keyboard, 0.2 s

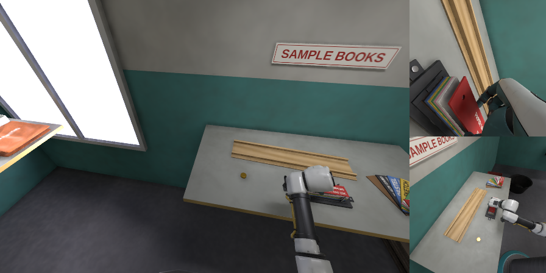R 480 602 392, 57 82 -9, 19 -2 98, 29, tips 15 15 124, 15 75 125, 6 45 63, -10 43 56, -22 42 51. Base. Camera 662, 0 64 77, 100 0 0

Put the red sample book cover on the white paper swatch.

> f4 x15
